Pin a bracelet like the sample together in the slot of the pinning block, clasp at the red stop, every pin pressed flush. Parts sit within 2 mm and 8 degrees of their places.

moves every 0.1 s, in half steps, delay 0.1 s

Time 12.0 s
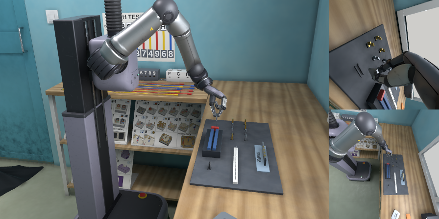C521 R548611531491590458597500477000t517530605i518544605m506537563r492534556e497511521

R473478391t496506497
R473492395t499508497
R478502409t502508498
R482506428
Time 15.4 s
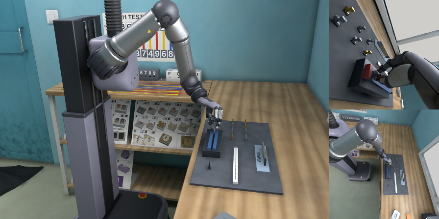C521 R542616508498590457580476445000t514533604i519545605m506537563r492534556e499515514

R499500502
R499500502
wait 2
Rt508493500i500506500
Rt512490499
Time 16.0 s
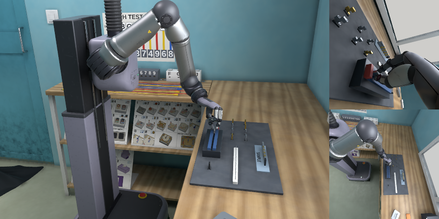C521 R542616508498590457580476445000t515532604i519547605m506537563r492534556e500515514

Rt511488499i500506500
Rt509489499i500502500
Rt504491501i500499500
Rt499494503i500497500
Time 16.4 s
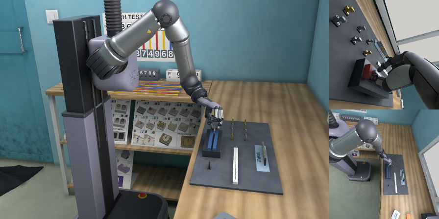C521 R542616508498590457580476445005t523526602i519551605m506537563r492534556e499515514

Rt496495503
Rt494495503
Rt494495502
Rt494495501
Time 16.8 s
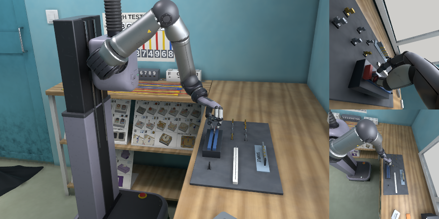C521 R542616508498590457580476445004t518526605i519549605m506537563r492534556e499515514

Rt497496501
Rt499495501
Rt499497501
hold
R499492502t499498500
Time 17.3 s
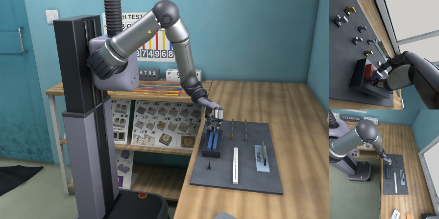C521 R542616508498590457580476445010t514520606i519549605m506537563r492534556e500515514

R500480500t498499500i500501500
R509464500501494503500t497499500i499501500
R525452498502486510500
R548454496503476517500
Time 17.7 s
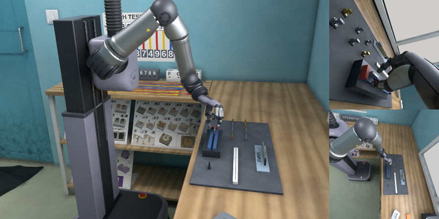C521 R543612508497590457582478448011t512519606i518550605m506537563r492534556e497512513

R571470493504472520500
R580496493503468521500
R576524493503468521500e521532474
R555542494503468521500
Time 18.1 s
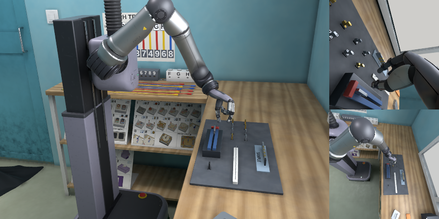C521 R555610507494591459592489461012t511519606i518550605m506537563r492534556e496513509

R535552496503468521500
R516552499503472517500
R506548501
R502540501
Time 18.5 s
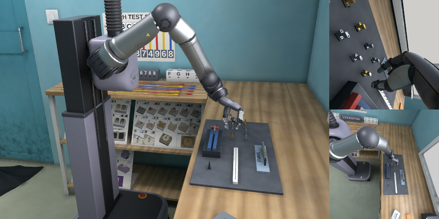C521 R559618506490591459597499476012t511519606i518550605m506537563r492534556e500519506

R500530500
R499518502
hold
hold
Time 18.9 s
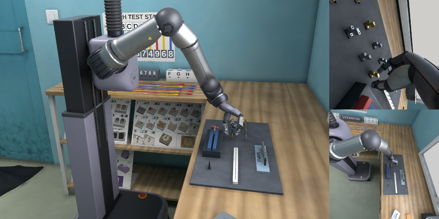C521 R559622506491591459597500477012t511519606i518550605m506537563r492534556e502521506

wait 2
Rt504506499
Rt506508499
Rt505508499
hold
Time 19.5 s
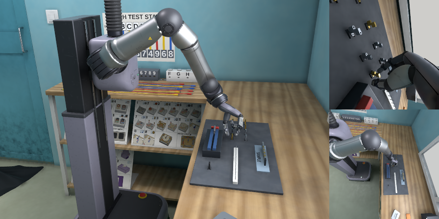C521 R559623506491591459597500477006t516524605i518550605m506537563r492534556e502521507

hold
Rt501501500
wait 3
Rt500503500i500497500
hold
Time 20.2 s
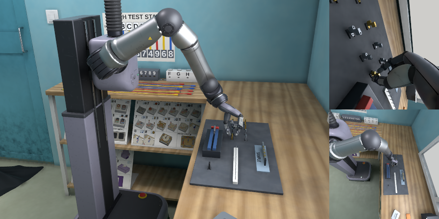C521 R559623506491591459597500477002t518528605i518549605m506537563r492534556e502521507

hold
hold
hold
hold
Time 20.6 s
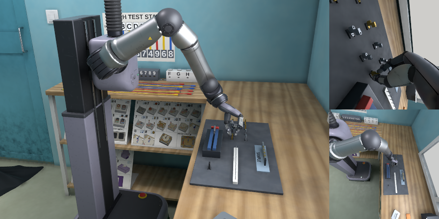C521 R559623506491591459597500477000t518530605i518547605m506537563r492534556e502521507

hold
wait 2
R500484500499500502500
R499466502
R494438499
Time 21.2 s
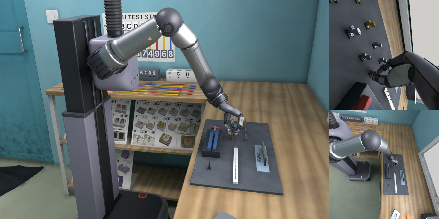C521 R559621506490591459597500477000t518530605i518547605m506537563r492534556e501520507

R481420498
R455422488e442438478
R427438482
R414464476
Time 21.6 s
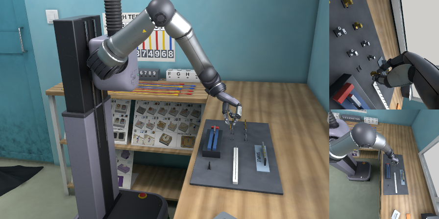C521 R554609504490591459597500477000t518530605i518547605m506537563r492534556e493511504

R418486478
R437504484
R458512490
R476510495
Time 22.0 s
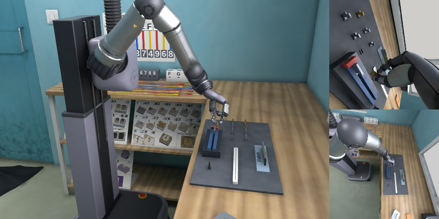C521 R542608501490591459597500477000t518530605i518547605m506537563r492534556e487507501

hold
R496502500
hold
hold
hold
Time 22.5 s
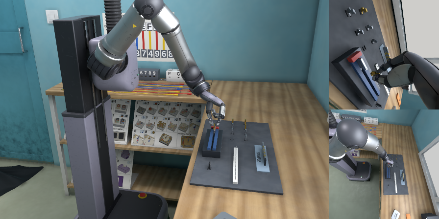C521 R541609501490591459597500477000t518530605i518547605m506537563r492534556e487507500

R499506502
R499512502
R499520502
R499526502
R499526502
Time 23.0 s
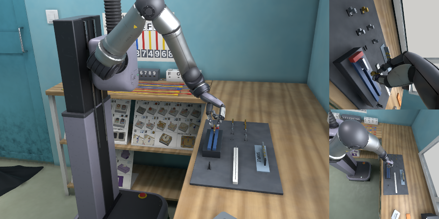C521 R541611501490591459597500477000t518530605i518547605m506537563r492534556e489509500

R499522502
R499516502
R501510503
R500506504
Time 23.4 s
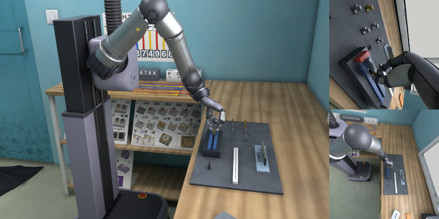C521 R541615501490591459597500477000t518530605i518547605m506537563r492534556e491511500

R501502507
R502500510
R501498512
R501498512
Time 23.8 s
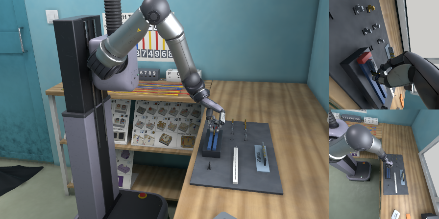C521 R541616502490591459597500477000t518530605i518547605m506537563r492534556e492511501

R501498512
hold
R502500505
hold
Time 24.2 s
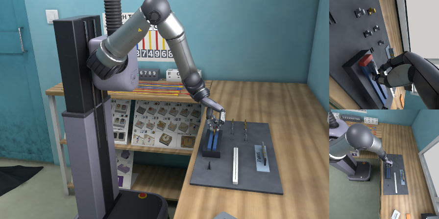C521 R542616503490591459597500477000t518530605i518547605m506537563r492534556e492511501

R499500502
R499500502
hold
R499500502
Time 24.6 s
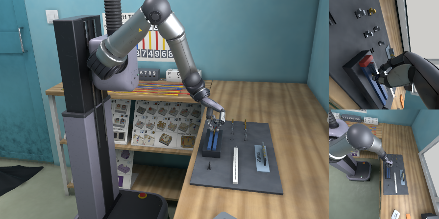C521 R542616503490591459597500477000t518530605i518547605m506537563r492534556e492511501

hold
hold
Rt500498500i500503500
hold
hold
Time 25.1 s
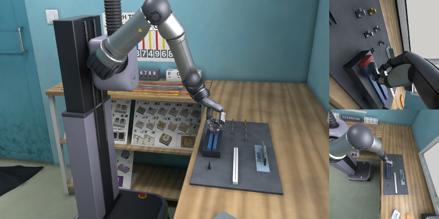C521 R542616503490591459597500477001t517529605i518549605m506537563r492534556e492511501

hold
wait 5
R499484502
R503470503
R521460516
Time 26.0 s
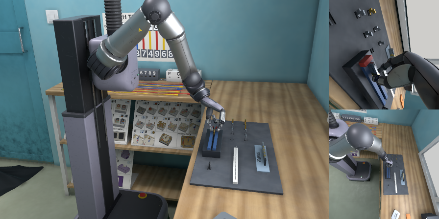C521 R542614503490591459597500477002t517529605i518550605m506537563r492534556e491510501

R544460533
R569470551
R581486563
R581506563e547538541
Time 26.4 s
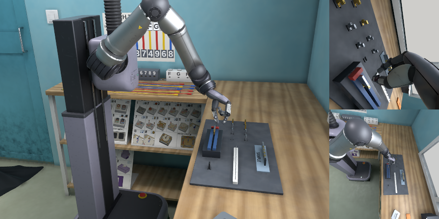C521 R551609509490591459597500477002t517529605i518550605m506537563r492534556e493510507

R573524557
R553540542
R534552527
R518552515
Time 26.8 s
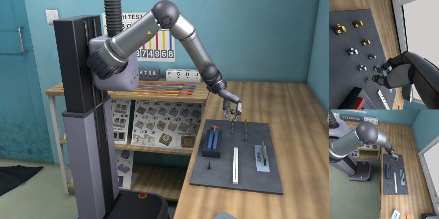C521 R561615517489591459597501477002t517529605i518550605m506537563r492534556e501517512

R507548508
R501538503
R499528502
R497516501
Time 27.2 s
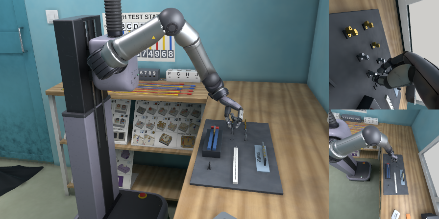C521 R562622518490591459597500477002t517529605i518550605m506537563r492534556e504522514

hold
hold
R499500502
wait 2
Rt500503500i500497500
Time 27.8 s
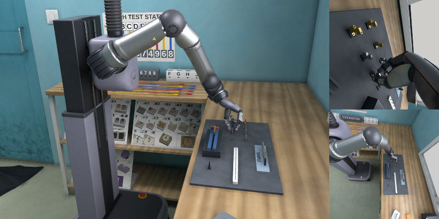C521 R562623518490591459597500477002t517529605i518550605m506537563r492534556e505523514

hold
hold
hold
hold
